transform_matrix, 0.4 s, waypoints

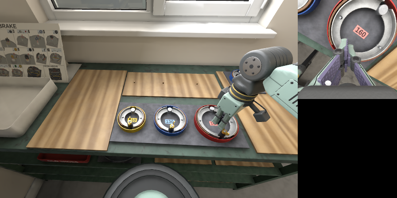R 497 -246 84, -1 0 -100, 57 -82 0, 0. Base. Camera 235 3 493, 67 3 -74, 4 -100 0
matrix: 0.821 0.570 -0.005 0.497 0.570 -0.821 0.000 -0.246 -0.005 -0.003 -1.000 0.084; gripper: 0.000
base: 0.000 0.000 0.000

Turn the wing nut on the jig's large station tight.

matrix: 0.822 0.570 -0.002 0.480 0.570 -0.822 -0.002 -0.284 -0.003 0.001 -1.000 0.084
